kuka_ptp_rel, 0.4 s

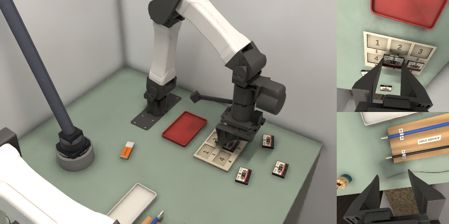R joints 1 28 72 83 91 0, 397 -297 964, -6 -2 -100, -1 100 -2, 75. L joints 5 7 114 57 89 7, 317 270 895, 3 -1 -100, -3 100 -1, 49. Camera 608 -419 1592, -44 63 -64, 82 57 -1

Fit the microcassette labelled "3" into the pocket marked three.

L: PTP_REL {A1 -12.92, A2 -7.57, A3 8.09, A4 -2.28, A5 -2.25, A6 -12.97}
L: GRIP(46.5)
